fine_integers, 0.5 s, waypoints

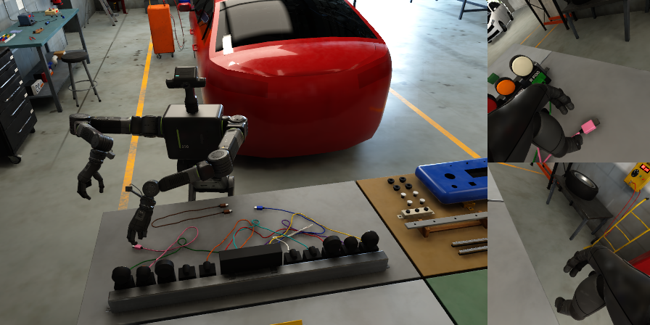R 442 -368 219, 10 9 -99, 76 -65 1, 44, tips 15 17 124, 23 76 125, 7 76 126, -10 41 66, -21 39 60. L 548 -169 75, -4 -13 -99, -96 27 1, 44, tips 15 -17 124, 24 -76 125, 7 -76 125, -10 -40 66, -22 -39 59. Base. Camera 1663 401 1191, -83 -8 -55, -7 100 -3
44235,-36800,21899,-28050,-13002,-1982,4417,1504,1708,12405,2346,7624,12519,679,7625,12570,-951,4064,6560,-2125,3913,5981,54838,-16905,7454,18296,-24094,1170,4432,1538,-1708,12411,2399,-7649,12499,666,-7632,12547,-986,-3986,6622,-2160,-3950,5922,0,0,0

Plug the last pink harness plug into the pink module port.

44244,-36814,21879,-28045,-12999,-1982,4427,1496,1717,12405,2414,7670,12563,673,7559,12499,-952,4065,6568,-2149,3971,5961,54533,-17982,1800,19050,-23494,1137,2455,1499,-2611,12486,2399,-6566,12579,664,-6546,12549,-988,-3991,6563,-2148,-3954,5888,9,10,-5
